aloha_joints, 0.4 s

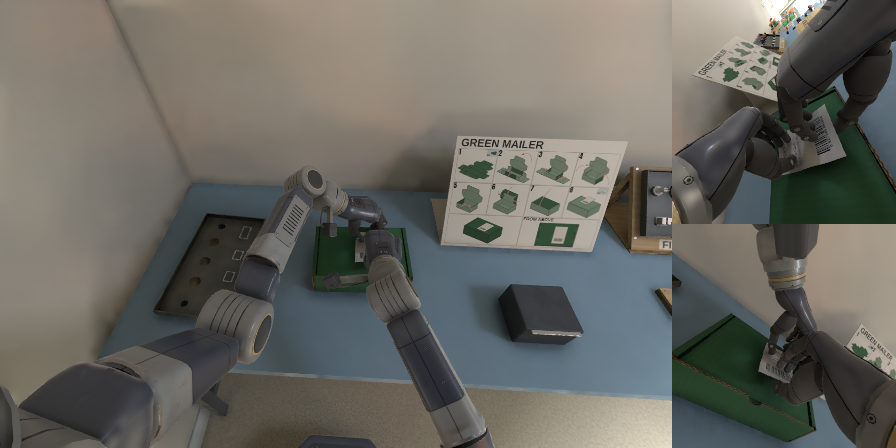R joints -21 7 -7 97 -28 -51 33, 530 -49 908, 38 1 -93, 92 3 38, 18, tips 15 29 124, 21 62 126, 4 62 125, -13 62 122, -28 65 110. L joints -12 48 -2 43 44 -71 -69, 601 -45 894, 5 -17 -99, -25 95 -17, 20, tips 17 -30 124, 21 -65 125, 4 -65 125, -12 -66 122, -27 -68 109. Torso joints 645. Base. Camera 107 7 1503, 66 4 -75, 6 -100 0
[-0.205, 0.846, -0.034, 0.750, 0.775, -1.242, -1.213, 0.21, 0.017, -0.030, 0.124, 0.021, -0.065, 0.125, 0.004, -0.065, 0.125, -0.012, -0.066, 0.122, -0.027, -0.068, 0.109, -0.371, 0.118, -0.115, 1.695, -0.491, -0.893, 0.581, 0.19, 0.015, 0.029, 0.124, 0.021, 0.062, 0.126, 0.004, 0.062, 0.125, -0.013, 0.062, 0.122, -0.028, 0.065, 0.110, 0.645, 0.000, 0.000, 0.000]

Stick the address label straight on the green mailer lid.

[-0.208, 0.837, -0.027, 0.710, 0.788, -1.217, -1.249, 0.26, 0.012, -0.025, 0.125, 0.021, -0.065, 0.126, 0.004, -0.066, 0.125, -0.012, -0.066, 0.122, -0.027, -0.068, 0.109, -0.387, 0.037, -0.128, 1.805, -0.511, -0.935, 0.591, 0.19, 0.015, 0.029, 0.125, 0.021, 0.063, 0.126, 0.004, 0.062, 0.125, -0.013, 0.062, 0.122, -0.028, 0.065, 0.110, 0.644, 0.000, 0.000, 0.000]
